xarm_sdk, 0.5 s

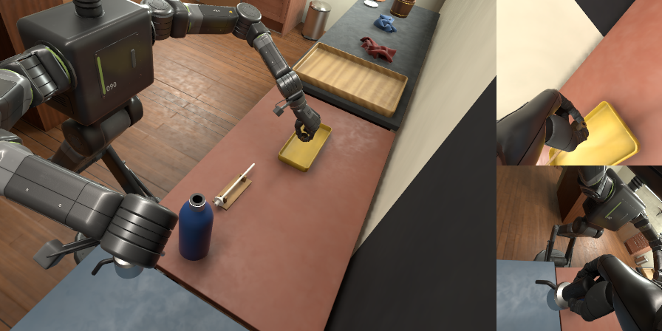R 433 -377 365, 0 0 -100, -80 60 0, 23, tips 15 27 124, 21 67 126, 4 63 126, -13 59 121, -28 60 110. L 545 383 124, -1 20 -98, -100 4 1, 1, tips 16 -35 124, 16 -58 125, 7 -45 63, -10 -43 56, -22 -42 51. Base. Camera 692 -581 918, -22 65 -72, 87 47 15
right.set_servo_cartesian([433.1, -377.5, 365.1, 180.0, 0.1, -126.8])
right.set_gripper_position(204)
right.move_thumb(15.4, 27.3, 124.4)
right.move_index(21.2, 67.3, 125.9)
right.move_middle(3.7, 63.4, 125.5)
right.move_ring(-12.8, 58.6, 121.2)
right.move_little(-28.0, 60.0, 109.6)
left.set_servo_cartesian([544.9, 382.5, 124.0, 179.2, 11.4, -92.3])
left.set_gripper_position(13)
left.move_thumb(15.6, -35.2, 123.9)
left.move_index(16.0, -58.4, 124.9)
left.move_middle(6.6, -44.9, 62.9)
left.move_ring(-10.1, -43.4, 55.8)
left.move_little(-21.8, -41.6, 50.9)
base.move(0.0, 0.0, 0.0)

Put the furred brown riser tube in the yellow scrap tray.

right.set_servo_cartesian([432.9, -377.7, 365.8, 179.9, 0.2, -126.8])
right.set_gripper_position(74)
right.move_thumb(16.4, 38.3, 121.4)
right.move_index(21.1, 58.2, 123.9)
right.move_middle(4.0, 61.4, 125.2)
right.move_ring(-12.8, 58.5, 121.3)
left.set_servo_cartesian([546.6, 388.0, 119.6, 179.9, 12.3, -92.2])
left.set_gripper_position(0)
left.move_thumb(17.1, -48.4, 119.1)
left.move_index(18.0, -45.8, 121.1)
left.move_middle(6.6, -44.9, 62.8)
left.move_ring(-10.2, -43.7, 55.5)
left.move_little(-21.4, -41.6, 50.9)
base.move(0.0, 0.1, 0.0)
